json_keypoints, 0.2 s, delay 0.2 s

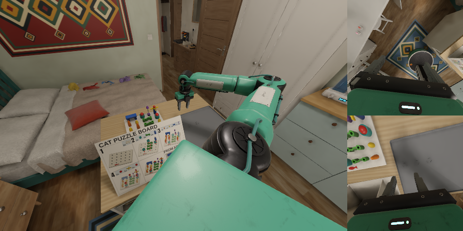R 394 -604 202, 1 0 -100, -51 -86 -1, 50. L 518 460 448, 0 0 -100, 0 -100 0, 110. Base. Head -55 43. Camera 99 -69 695, 42 -60 -68, -82 -57 0
{"right": {"points": [392.0, -604.2, 321.5, 411.6, -573.7, 201.9, 375.9, -633.7, 201.2]}, "left": {"points": [517.7, 460.1, 568.0, 517.6, 394.9, 448.0, 517.6, 524.9, 447.9]}, "base": [0.0, 0.0, 0.000], "head": [-0.961, 0.751]}

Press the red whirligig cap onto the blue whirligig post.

{"right": {"points": [389.2, -604.7, 312.9, 408.1, -574.3, 193.2, 372.5, -634.3, 192.6]}, "left": {"points": [519.0, 460.1, 567.0, 518.9, 394.9, 447.1, 518.9, 524.9, 447.0]}}
